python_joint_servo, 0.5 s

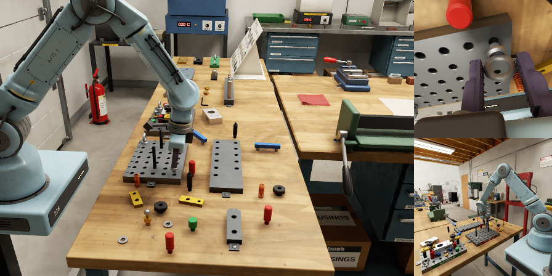R joints -14 35 3 113 -19 48 7, 487 119 57, -12 -8 -99, 6 -100 7, 33. Torso joints 568. Base. Camera 617 -812 600, -4 89 -45, 100 5 2
arm.servo_j([-0.246, 0.607, 0.060, 1.966, -0.332, 0.831, 0.121])
arm.gripper.move(0.033)
torso.move(0.568)
base.move(0.000, 0.000, 0.000)

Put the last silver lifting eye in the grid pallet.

arm.servo_j([-0.248, 0.628, 0.056, 1.971, -0.326, 0.798, 0.135])
arm.gripper.move(0.030)
